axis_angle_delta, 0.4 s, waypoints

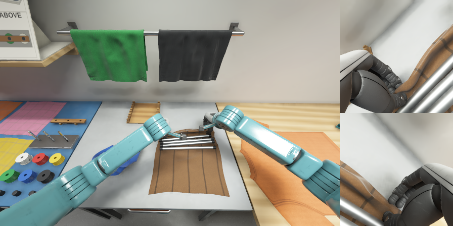R 580 -182 773, 0 0 -100, 100 0 0, 16, tips 16 32 122, 21 60 123, 4 65 124. L 546 23 773, 1 0 -100, -100 1 -1, 0, tips 16 -42 122, 21 -57 124, 5 -57 124. Base. Head 0 45. Camera 180 0 1290, 71 0 -71, 0 -100 0

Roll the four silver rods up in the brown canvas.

right position: 0.6 -0.1 -0.4; rotation: -0.07 -0.94 -0.34 0.2; gripper: 0.2; thumb: 0.0 0.8 -0.2; index: 0.0 -0.7 -0.1; middle: 0.0 -0.6 -0.1
left position: -0.1 0.1 -0.5; rotation: 0.50 0.87 -0.04 0.6; thumb: 0.1 -0.8 -0.3; index: 0.0 0.8 -0.3; middle: 0.0 0.1 -0.1
base: 0.0 0.0 0.0
head: 0.1 0.0
